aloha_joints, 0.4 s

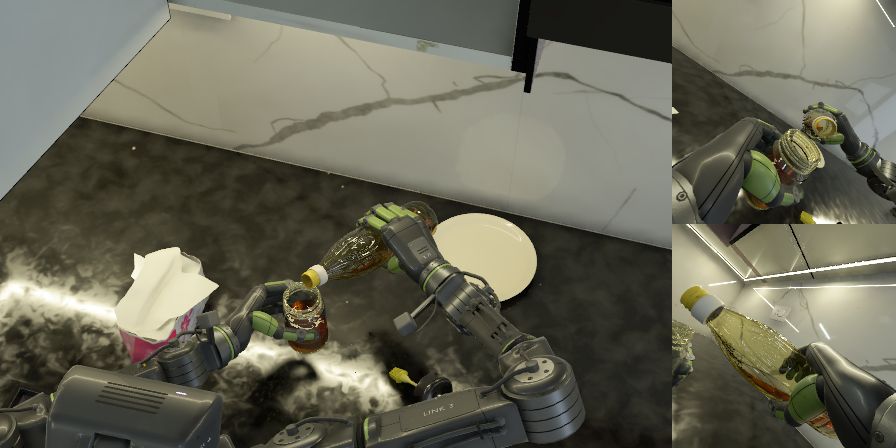R joints 49 117 -80 110 66 35 35, 408 -511 147, 76 22 -61, 62 0 78, 37, tips 16 21 123, 21 75 124, 4 72 124, -13 75 121, -28 89 109. L joints 69 -10 -88 85 14 -23 136, 348 -370 118, -38 -90 -23, -92 40 -2, 57, tips 15 -5 124, 20 -76 126, 4 -78 125, -13 -79 122, -28 -76 109. Torso joints 350. Camera -603 17 1567, 58 -27 -77, -45 -89 -3
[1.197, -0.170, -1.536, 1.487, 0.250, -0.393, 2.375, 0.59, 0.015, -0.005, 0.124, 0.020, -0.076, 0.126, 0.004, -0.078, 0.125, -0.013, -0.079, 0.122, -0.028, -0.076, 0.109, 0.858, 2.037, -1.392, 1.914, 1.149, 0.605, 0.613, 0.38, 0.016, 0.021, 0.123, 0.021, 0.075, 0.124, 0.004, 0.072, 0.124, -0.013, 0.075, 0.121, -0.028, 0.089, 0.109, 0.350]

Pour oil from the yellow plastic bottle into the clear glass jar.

[1.200, -0.169, -1.536, 1.489, 0.252, -0.394, 2.375, 0.43, 0.016, -0.030, 0.122, 0.020, -0.062, 0.123, 0.005, -0.068, 0.122, -0.012, -0.076, 0.121, -0.027, -0.075, 0.109, 0.848, 2.020, -1.419, 1.912, 1.174, 0.622, 0.654, 0.23, 0.017, 0.043, 0.119, 0.021, 0.063, 0.124, 0.004, 0.071, 0.124, -0.013, 0.073, 0.121, -0.028, 0.087, 0.110, 0.350]
